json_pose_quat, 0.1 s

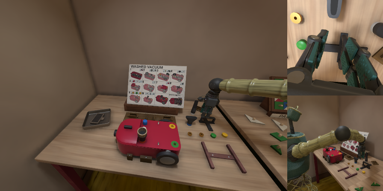R 826 -211 120, 1 0 -100, 100 1 1, 38. Base. Camera 135 29 623, 81 28 -52, 33 -94 0
{"arm": {"position": [0.826, -0.211, 0.120], "rotation": [0.001, 0.703, 0.711, 0.003], "gripper": 0.038}, "base": [0.000, 0.000, 0.000]}

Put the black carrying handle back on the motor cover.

{"arm": {"position": [0.856, -0.247, 0.106], "rotation": [0.004, 0.655, 0.756, 0.001]}}
